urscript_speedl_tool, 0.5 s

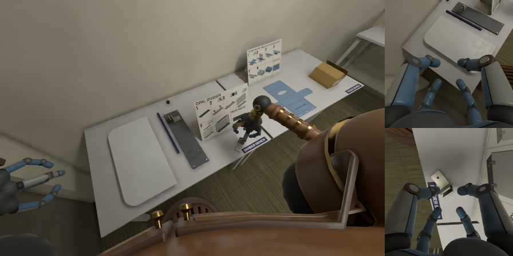R 337 800 475, 0 100 0, 36 0 93, 65, tips 0 -42 179, 42 0 179, 0 42 179, -42 0 179. L -522 540 134, 22 79 57, 90 -38 19, 65, tips 0 42 178, 42 0 179, 0 -42 179, -42 0 179. Base. Head -14 57. Camera 922, 0 84 54, 100 0 0

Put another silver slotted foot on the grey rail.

speedl(in_tool([-0.019, 0.001, 0.044, 0.00, 0.01, 0.22]), a=5) # right
rq_move(170) # right
set_thumb([0.000, 0.000, 0.000]) # right
set_index([0.000, 0.000, 0.000]) # right
set_middle([0.000, 0.000, 0.000]) # right
set_ring([0.000, 0.000, 0.000]) # right
speedl(in_tool([0.000, 0.000, 0.000, 0.00, 0.00, 0.00]), a=5) # left
rq_move(170) # left
set_thumb([0.000, 0.000, 0.000]) # left
set_index([0.000, 0.000, 0.000]) # left
set_middle([0.000, 0.000, 0.000]) # left
set_ring([0.000, 0.000, 0.000]) # left
set_base([0.000, 0.000, 0.000])
set_head([0.00, 0.00])
